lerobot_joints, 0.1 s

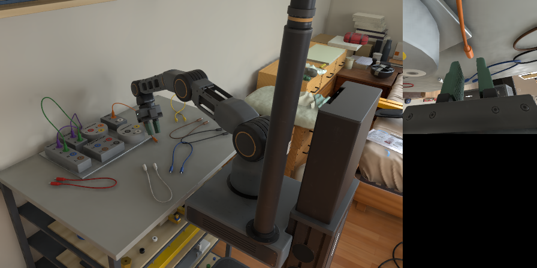R joints 14 72 44 3 94 6, 580 -115 47, -47 17 -87, -35 -94 1, 23. Torso joints 518. Base. Camera -283 806 772, 48 -72 -50, -82 -58 4
{"j1.pos": 13.7, "j2.pos": 71.9, "j3.pos": 44.4, "j4.pos": 3.2, "j5.pos": 93.6, "j6.pos": 6.4, "grip.pos": 24, "t1.pos": 518.1, "forward.pos": 0.0, "left.pos": 0.0, "turn_left.pos": 0.0}

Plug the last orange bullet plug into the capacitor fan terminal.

{"j1.pos": 13.7, "j2.pos": 72.5, "j3.pos": 44.1, "j4.pos": 3.2, "j5.pos": 93.2, "j6.pos": 6.4, "grip.pos": 24, "t1.pos": 518.1, "forward.pos": 0.0, "left.pos": 0.0, "turn_left.pos": 0.0}
